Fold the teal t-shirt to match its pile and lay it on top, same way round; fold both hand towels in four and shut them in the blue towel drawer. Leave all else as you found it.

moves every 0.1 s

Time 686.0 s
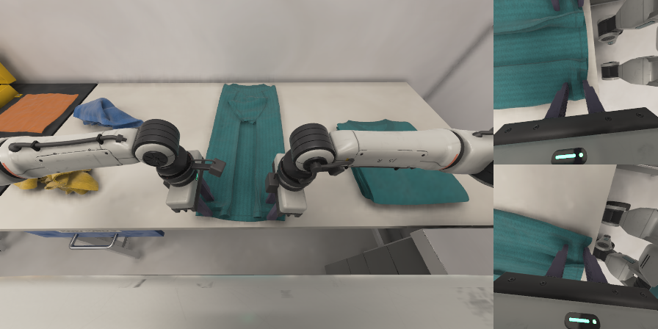C555 R518621297486599500500500400036e602553291 L475621300514599500500500400034e392553284 E500554

R501502504500500500490 L500502504500500500490
R501502507500500500490 L500502506500500500490
R500502506500500500490 L500502505500500500497
R500502502500500500493
hold
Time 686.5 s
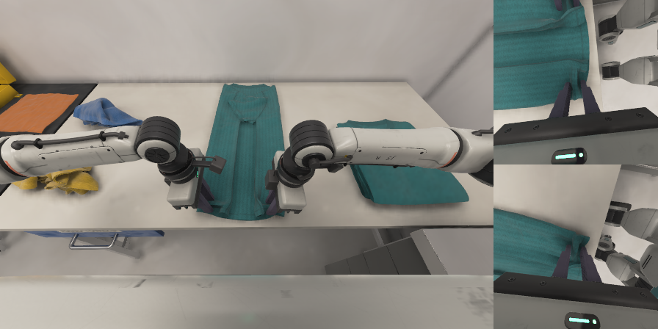C555 R518621299486599500500500400022e602553291 L475621301514599500500500400024e392553285 E500554

hold
hold
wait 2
R501502503500500500490 L499502504500500500490
R501502506500500500490 L499502507500500500490
R500502506500500500490 L500502506500500500494
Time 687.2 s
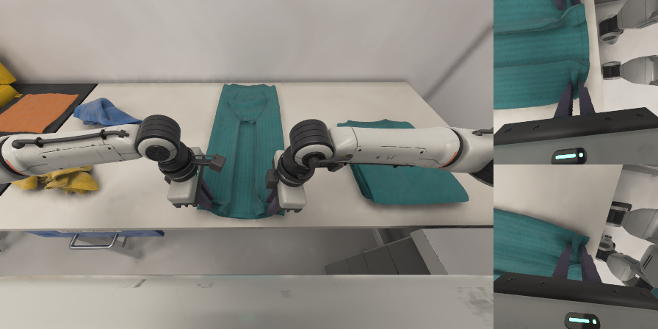C555 R518621300486599500500500400015e602553291 L475621302514599500500500400013e392553285 E500554

R500502503500500500492 L500502503500500500494
R500502501500501500493
R500502501500501500493
hold
hold
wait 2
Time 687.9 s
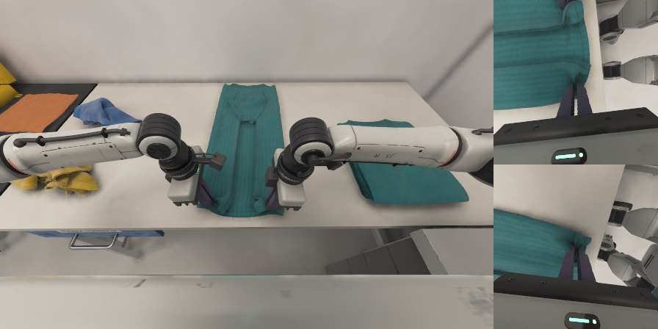C555 R518621301486599500500500400008e602553291 L475621303514599500500500400007e393553285 E500554

R502489501 L501489499
R503475502 L502475497
R504468501 L503468495
R504468499 L503468494
R503468497 L503468493
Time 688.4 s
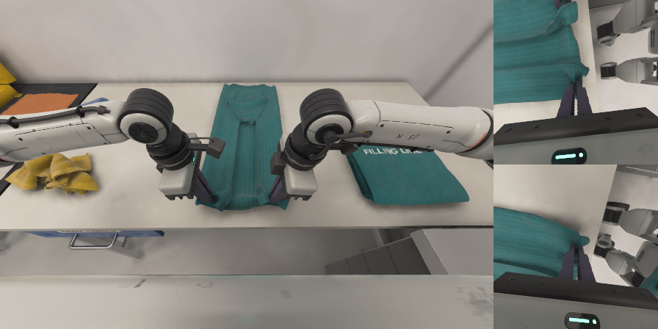C555 R520607301486599500499500400008e603547291 L476607301514599500500500400006e393548286 E500554

R503469494 L503468493e504483506
R503469492 L504469492e503481506
R504469491 L504469491500500500500
R504470490 L504469490
R503470489 L503470490
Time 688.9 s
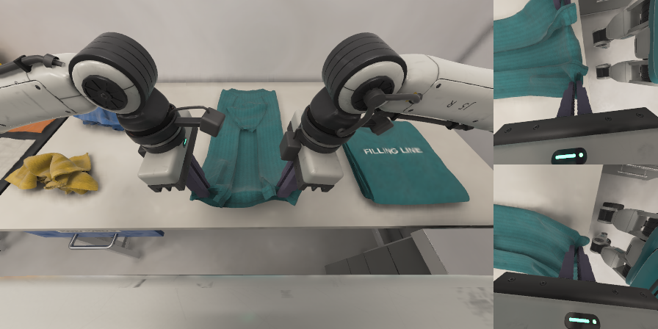C555 R521590296486599501499501400008e605538292 L478590296514599500500500400006e395539289 E500554

R503470488 L503471489
R504471488 L503471488
R504471487e500482499 L503471487
R503471487e500480499 L503471487
R502471487e499480499 L503471487
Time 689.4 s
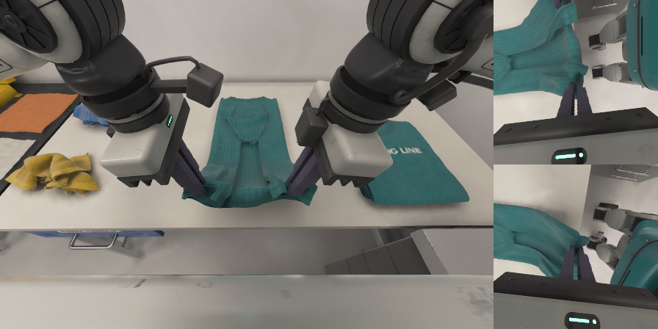C555 R523574289486599501499501400008e605529291 L479574289514599500500500400006e398530292 E500554

R502471486 L502471487
R502471487 L501471487
R501471488 L501470487
R500471488 L501470488
R499472489 L500472489
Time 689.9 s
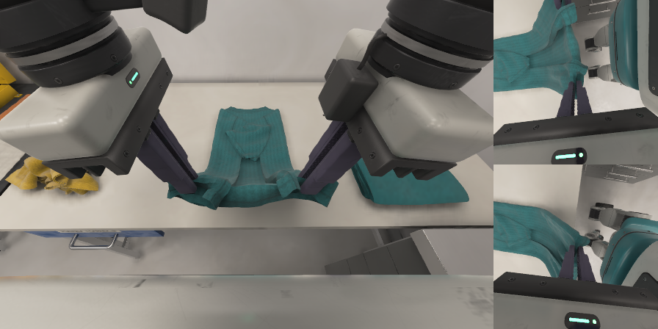C555 R524558282486599501500501400008e603519291 L480557282514599500500500400006e401519292 E500554

R499483493 L500483493
hold
R500500500
hold
hold
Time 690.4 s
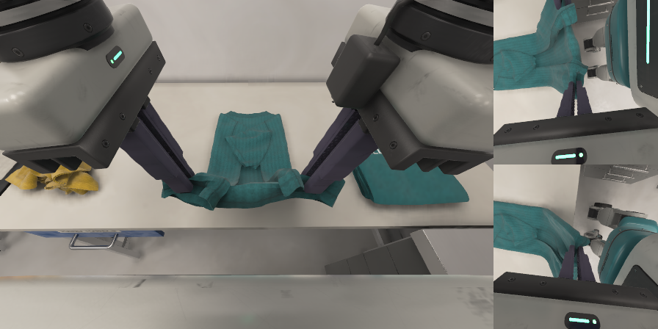C555 R524555281486599500500500400008e602516291 L480555281514599500500500400006e402517292 E500554

hold
hold
hold
hold
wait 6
R500497514e504493495 L499497514e495492495
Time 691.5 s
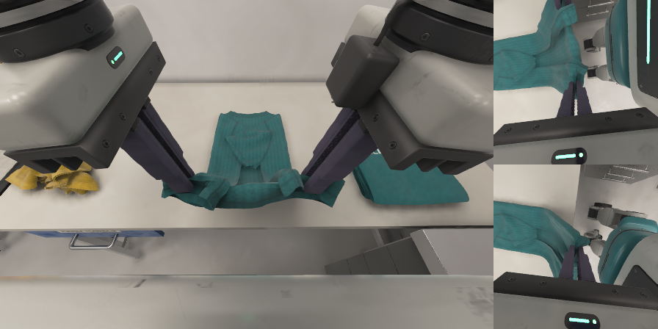C555 R524555282486599500500500400008e602516291 L480555282514599500500500400006e402517292 E500554

R500494528e504492495 L499494528e495491494
R500494534e501498499 L500494534e497493496
R500496534e499497499 L500496534e500492497
R500498533e499493498 L500497533e501495499
R500499533e497496500 L500499533e504500503
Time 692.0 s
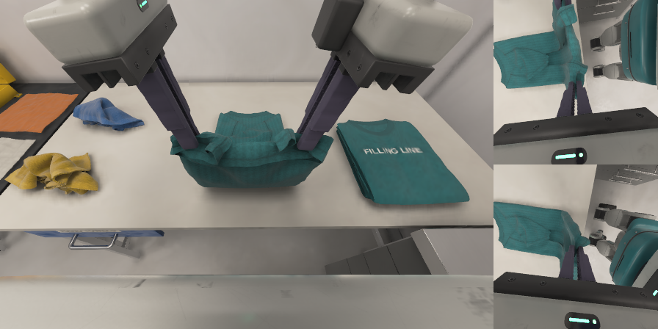C555 R524552300486599500500500400008e603512289 L480552300514599499500499400006e401513290 E500554

R500500534502500500500 L500501534502500500500
R500503535 L500503535503500500500
R500504534502500500500 L500504534
R500505533503500500500 L500505533502500500500
R500506533503500500500 L500506533503500500500
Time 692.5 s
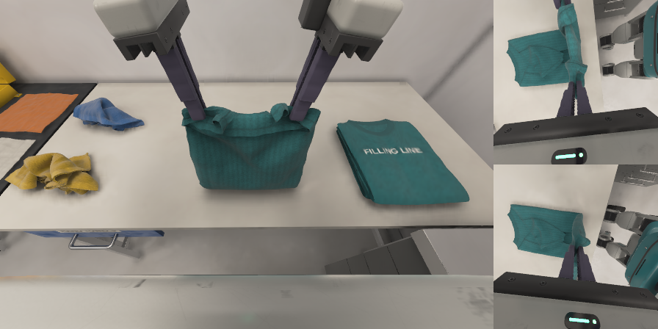C555 R524554318486599503500503400008e599514292 L480554318514599502499502400006e405515293 E500554

R500508532503500500500 L500508532504500500500
R500511532504500500500 L500511531504500500500
R500514531504500500500 L500514531504499500500e505505504
R500516530504500500500 L500516531504499500500e504504503
R500518530504500500500 L500518530504500500500
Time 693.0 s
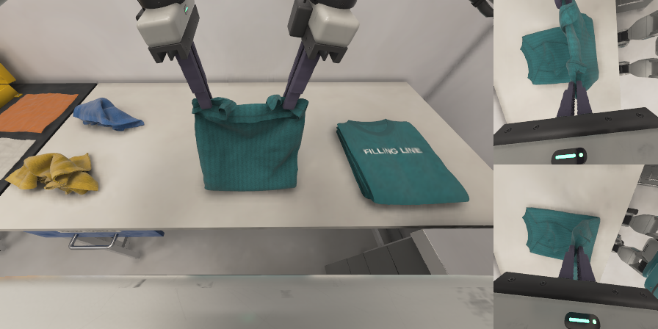C555 R524561335486599508500508400008e596518295 L480561335514599508500508400006e408518296 E500554

R500520529504500500500 L500519528504500500500
R500520528504500500500 L500520528504500500500
R500520527505500500500 L500520528504500500500
R500520527505500500500 L500521527504500500500
R500522526504500500500 L500522526505500500500
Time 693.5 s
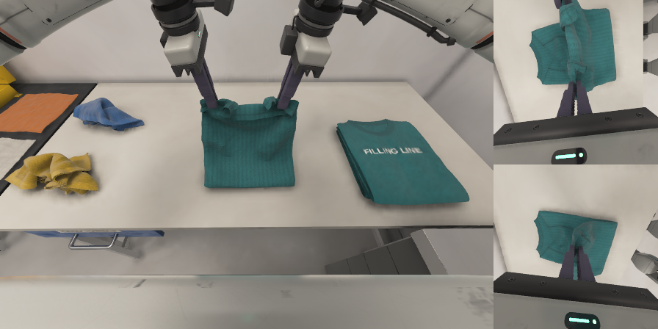C555 R524573350487598515500515401008e593523297 L480573351514598515500515401006e411524298 E500554

R500522526504500501500 L500523525505500500500
R500524525504500500500 L500523524504500500500
R500524524505501500500 L500524524504500500500
R500525523505500500500 L500525523505500500500
R500525522504500500500 L500525522504500499500
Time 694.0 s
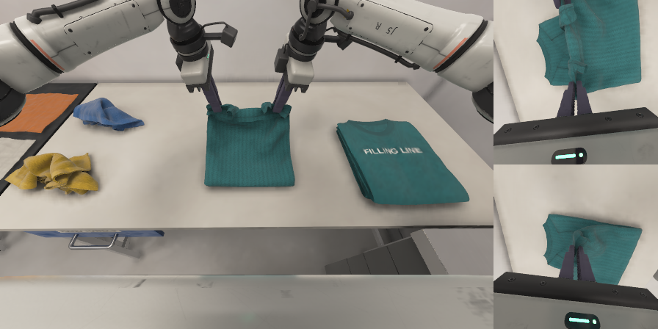C555 R524586364487597522500522402008e590530299 L480586363514597522499522403006e414531300 E500554

R500526521504500500500 L500526521504500499500
R500527520504500500500 L500527520504500500500
R500527519504500500500 L500528519504500500500
R500528518504500500500 L500528518504499500500
R500528517503500501500 L500528518504499500500
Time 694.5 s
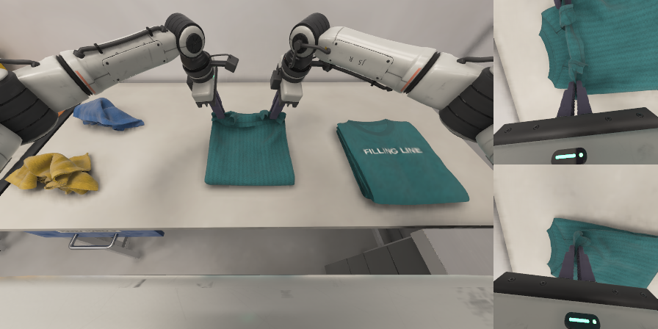C555 R524601374487595528500528404008e586537301 L480601374514595528500528404006e418538301 E500554

R500528517503500501500 L500528517503500500500
R500529516504500500500 L499529516503500500500
R500528515 L500527515503500500500
R500517509502500500500 L500517509
hold
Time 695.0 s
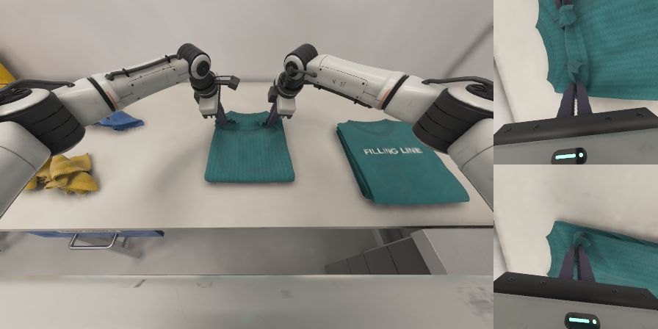C555 R524614381486594532500532405008e581544301 L480614381514594531500532405006e423546302 E500554

L499500500501500500500
hold
L500500500
hold
R500500500
hold
L501499501
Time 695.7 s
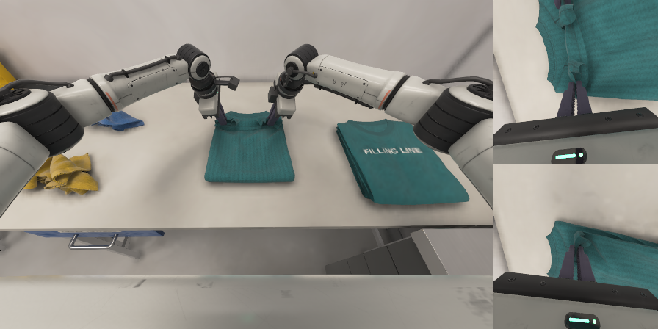C555 R524614381486594532500532405008e581544301 L480613381514594532500532405006e422546302 E500554

hold
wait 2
R500500500500500500516 L500501500500500500518
hold
hold
L500500500
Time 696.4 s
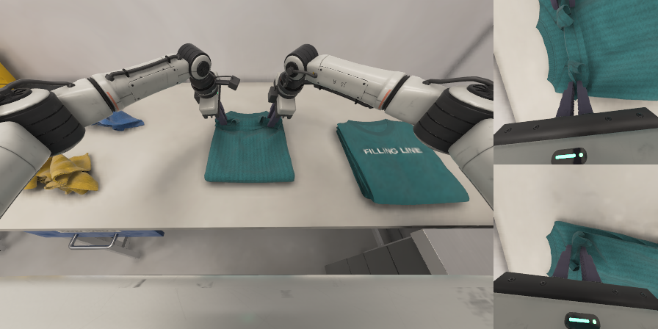C555 R524614381486594532500532405024e581544301 L480613381514594532500532405018e423546302 E500554

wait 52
L499501500
hold
hold
hold
hold
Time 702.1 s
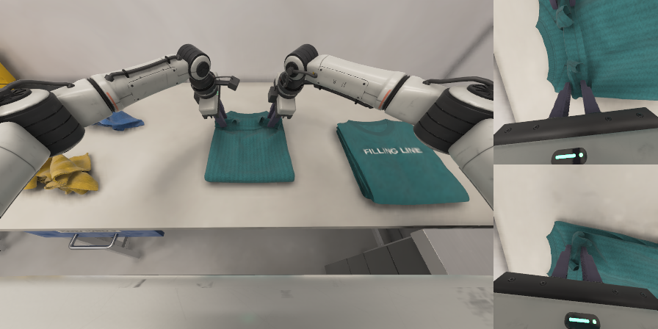C555 R524614381486594532500532405024e581544301 L480614381514594532500532405024e423546302 E500554

R500501511504500500500 L500501511504500500500
R500502523508500500500 L500501522508500500500
R500502527509500500500 L500501527509500500500
R500500526508500500500 L500500527508500500500e510498502
R501499526508500500500 L500499526508500500500e511499502
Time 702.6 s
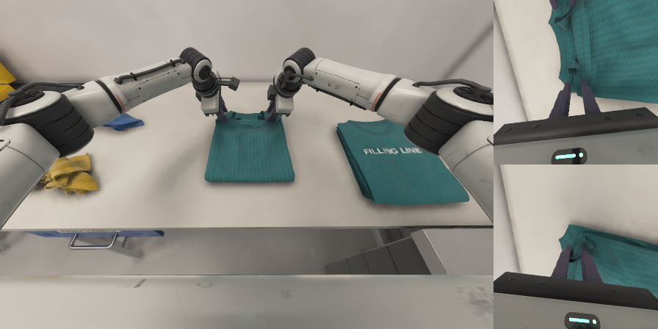C555 R524614391486589543500543410024e578546302 L480614391514589543500543410024e426546302 E500554

R500499527509500500500 L499498527509500500500
R500499529509500500500 L500499528509500500500
R500498529509500500500 L500499529509500500500
R500496522507500500500 L500497522507500500500
R500494513505500500500 L500494513505500500500
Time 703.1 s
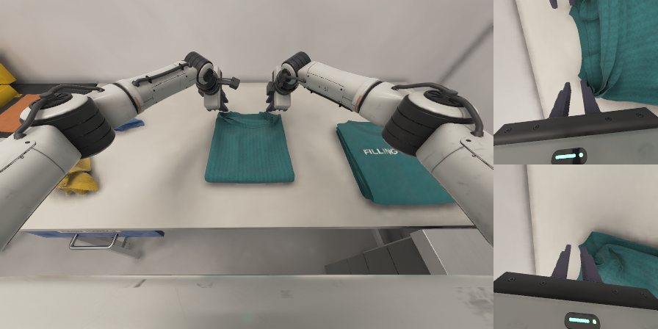C555 R524614405486582555500556417024e570548303 L480613406514582555500556417024e434548303 E500554

R500485505 L500484505
R500476500500501500500 L500476500500499500500
R501472497498501500500 L500473497498500500500
R500475496497500500500 L500475496498500500500
R501479495496500500500 L498479495496500500500
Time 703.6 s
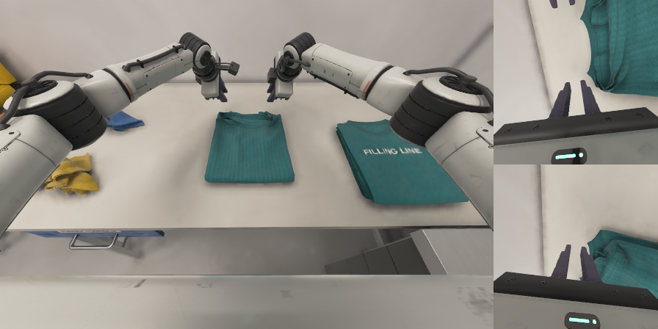C555 R524602406487582555500556417024e571542304 L480602406514582556500556417024e432543304 E500554

R501484493495500500500 L497484494494500500500
R503486492494500500500 L496486491494500500500
R505487490493500500500 L495487489494500500500
R507487487493500500500 L492487488493500500500
R509488485494500500500 L492488486493500500500
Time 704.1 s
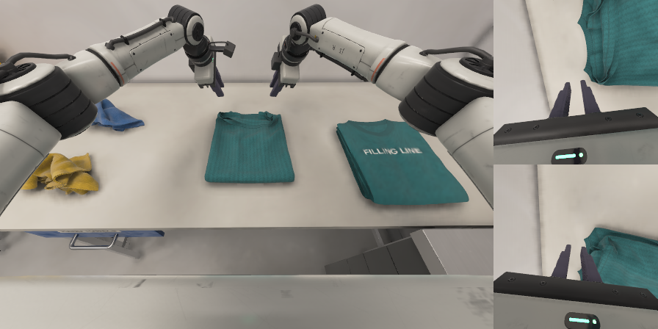C555 R527594401486588546500546411024e572536304 L477594401514588546500546411024e432538304 E500554

R510488484494500500500 L491488483494500500500
R512489482493500500500 L489489481494500500500
R513490479493500500500 L487490480493500500500e484490498
R514491478494500500500 L487491478493500500500e483489496
R516492476494500500500 L485492476493500500500
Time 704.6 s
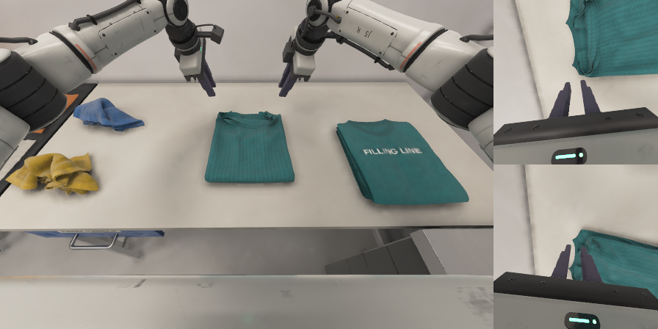C555 R533588390486592536500536407024e581533302 L471588391514592535500536407024e423533303 E500554

R517493475493500500500 L484493475493500500500
R518494473493500500500 L483495473493500500500
R519496472493500500500 L482496471493500500500
R521497471493500500500 L480497470494500500500
R520498471493500500500 L482498472494500500500
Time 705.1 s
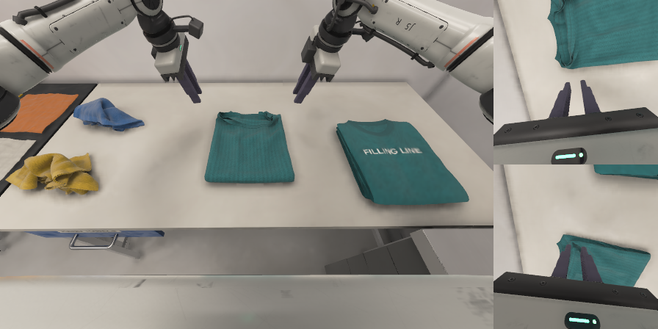C555 R543585376486596524500524403024e594531298 L461585376514596525500525403024e409532298 E500554

R512499482 L489500482
R504500494 L496501494498500500500
hold
hold
hold
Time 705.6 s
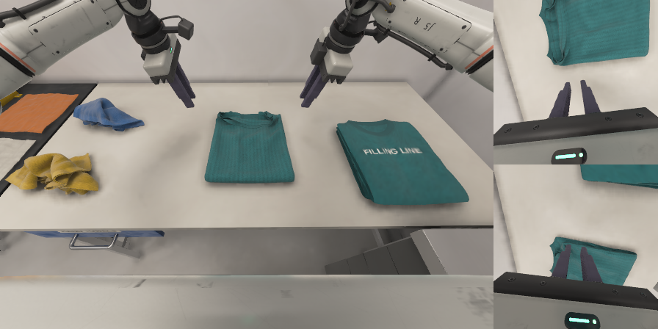C555 R546585371486597521500521402024e598531296 L458585371514597521500521402024e406533296 E500554

hold
B500500498
B500500491
B500500481
L502499500 B500500470
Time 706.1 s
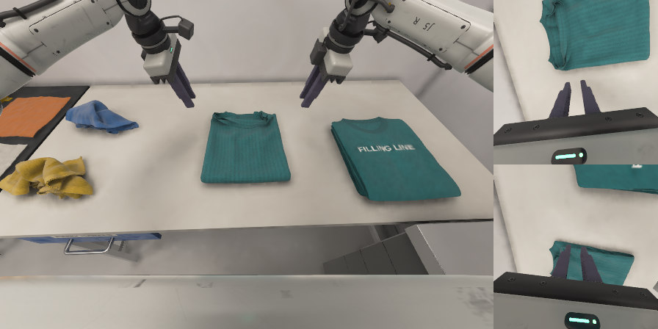C555 R546585371486597521500521402024e597531297 L458585371514597521500521402024e405533295 E500554

R502501500 B500500460
L501500500 B500500452
B500500444
B500500437
R501500499 L501500500500501500500 B500500432
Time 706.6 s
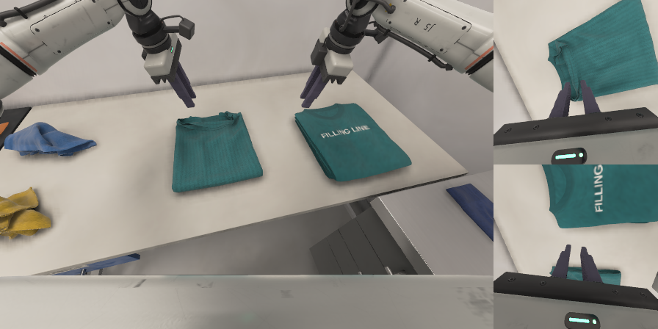C555 R547585371486597521500521402024e596531298 L459585371514597521500521402024e404533294 E500554

B500500427
B500500423
B500500421
B500500421
B500500421
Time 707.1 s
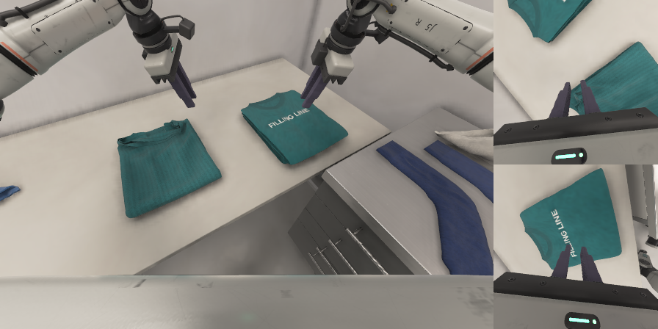C555 R547585371486597521499521402024e596531298 L459585371514597520499521402024e404533294 E500554

B500500423
B500500426
B500500430
B500500436
B500500443
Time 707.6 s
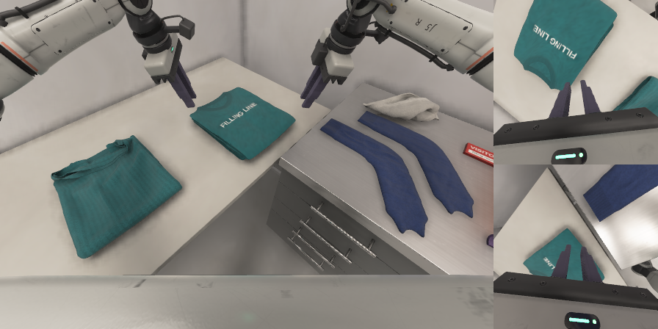C555 R547585371486597521500521402024e597531297 L459585371514597520499521402024e405533295 E500554

B500500451
R499499500 B500500460
L499500500 B500500469
R499500501 B500500478
R499500501 L499500500 B500500489
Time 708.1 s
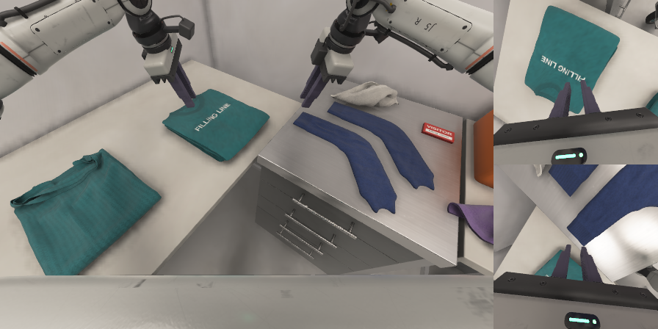C555 R547585371486597521500521402024e598531296 L459585371514597521499521402024e406533296 E500554

R498500500 L498500500500499500500 B504500497
R499500500 B516500500
B532500501
B546500501
B552500500
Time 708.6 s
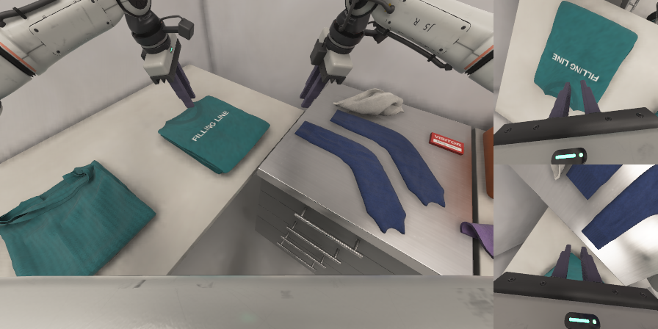C555 R546585371486597521500521402024e598531293 L458585371514597521500521402024e406533294 E500554

B550500500
B542500500
B528500500
B512500501
B501500507
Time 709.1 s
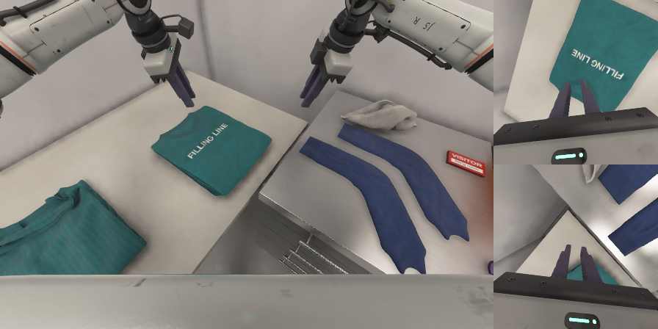C555 R546585371486597520500520402024e598531295 L458585371514597520500520402024e406533297 E500555

B497500519
R499500500 B498500534
R498501501 L498501500 B500500547
R498500501500499500500 B501500557
B501500565
